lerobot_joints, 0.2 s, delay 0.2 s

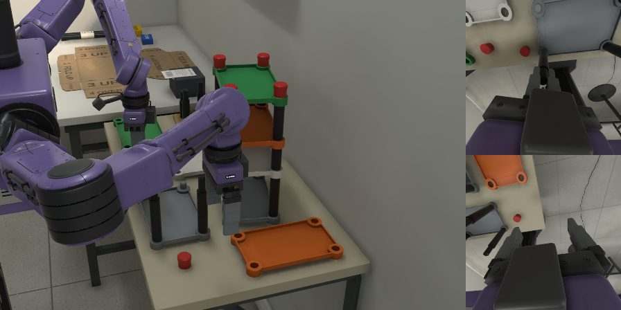R joints 144 74 43 126 70 105 -168, 401 -300 221, 0 0 -100, 0 -100 0, 94. L joints 135 36 49 139 -53 -68 85, 314 115 157, -1 0 -100, -31 -95 0, 17. Torso joints 707. Base. Camera 137 -1114 821, 29 83 -49, 95 -32 1
{"right_j1.pos": 143.6, "right_j2.pos": 74.1, "right_j3.pos": 43.1, "right_j4.pos": 125.8, "right_j5.pos": 70.3, "right_j6.pos": 105.4, "right_j7.pos": -167.6, "right_grip.pos": 100, "left_j1.pos": 135.2, "left_j2.pos": 36.3, "left_j3.pos": 48.9, "left_j4.pos": 138.8, "left_j5.pos": -52.7, "left_j6.pos": -68.4, "left_j7.pos": 84.8, "left_grip.pos": 18, "t1.pos": 707.5, "forward.pos": 0.0, "left.pos": 0.0, "turn_left.pos": 0.0}

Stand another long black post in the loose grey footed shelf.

{"right_j1.pos": 143.5, "right_j2.pos": 74.0, "right_j3.pos": 43.2, "right_j4.pos": 125.7, "right_j5.pos": 70.4, "right_j6.pos": 105.3, "right_j7.pos": -167.6, "right_grip.pos": 100, "left_j1.pos": 134.9, "left_j2.pos": 36.4, "left_j3.pos": 48.6, "left_j4.pos": 138.9, "left_j5.pos": -53.5, "left_j6.pos": -67.9, "left_j7.pos": 84.8, "left_grip.pos": 0, "t1.pos": 707.2, "forward.pos": 0.0, "left.pos": 0.0, "turn_left.pos": 0.0}
